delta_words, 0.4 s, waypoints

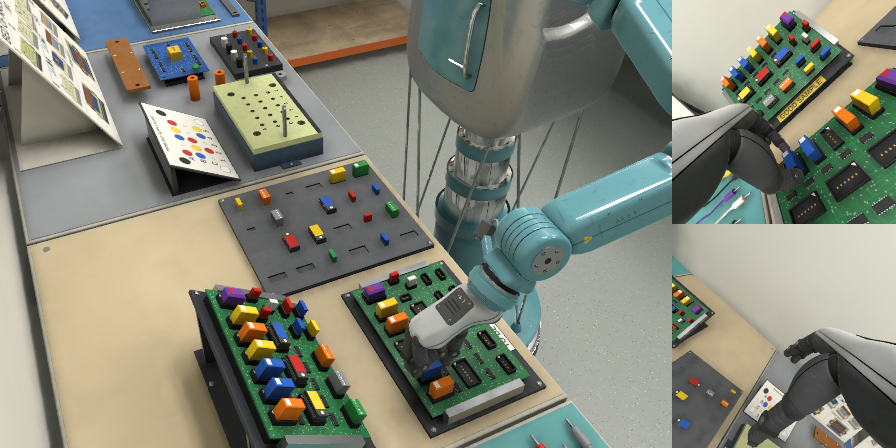R -61 388 936, 0 100 0, -91 0 -42, 96, tips 15 -12 123, 21 106 124, 4 106 125. L 136 736 541, -1 100 0, 91 1 42, 16, tips 15 -25 124, 15 -67 125, 6 -44 63. Base. Camera 780, 1 67 74, 100 -1 0

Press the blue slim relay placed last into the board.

R right 0 L right 0 open 4t500502500i500497500m500501507 B500500500
